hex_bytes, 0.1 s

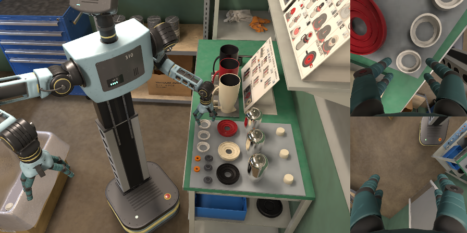R -425 789 493, 0 100 0, 81 0 58, 112, tips 19 -66 131, 19 66 131, -19 66 131, -19 -66 131. L 116 1225 1143, 0 100 0, -94 0 -33, 67, tips 18 42 131, 19 -42 131, -19 -42 131, -19 42 131. Base. Camera 1284, -3 72 69, 100 4 0

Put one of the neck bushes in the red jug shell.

8008008008008008000008008008008008008008008008008008008008008058468017FF7F2659800800800800800800800800800800800800800800800
